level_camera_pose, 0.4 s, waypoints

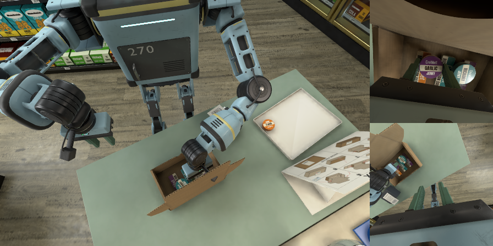R -273 545 236, 1 100 0, -99 1 -12, 35. L 5 886 216, 9 98 -16, -88 0 -48, 54. Base. Camera 1703, -6 88 47, 100 7 0
R432636309501600500401501488035 L501722304509598484412500452054 B500500500

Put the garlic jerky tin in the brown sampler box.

L501722304509598484412500452064
